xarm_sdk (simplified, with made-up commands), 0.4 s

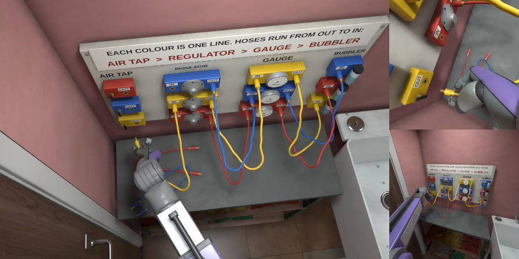R 754 220 216, 68 57 -46, 10 -69 -71, 0, tips 15 41 121, 15 65 123, 7 33 70, -8 29 64, -17 31 56. Base. Camera 327 128 1277, 38 -9 -92, -24 -97 0
arm.set_servo_cartesian([754.4, 219.6, 215.6, -122.8, -32.0, -31.2])
arm.set_gripper_position(0)
arm.move_thumb(14.6, 40.6, 121.2)
arm.move_index(15.3, 65.0, 122.5)
arm.move_middle(6.8, 32.6, 69.8)
arm.move_ring(-7.6, 28.9, 63.8)
arm.move_little(-17.1, 31.2, 56.4)
base.move(0.0, 0.0, 0.0)

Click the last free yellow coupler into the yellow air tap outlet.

arm.set_servo_cartesian([778.3, 218.0, 225.6, -110.4, -23.6, -47.4])
arm.set_gripper_position(3)
arm.move_thumb(16.0, 50.9, 117.2)
arm.move_index(16.6, 54.0, 119.5)
arm.move_middle(6.8, 32.0, 70.0)
arm.move_ring(-7.8, 28.3, 63.0)
arm.move_little(-16.7, 31.2, 57.0)
base.move(0.0, 0.1, 0.0)
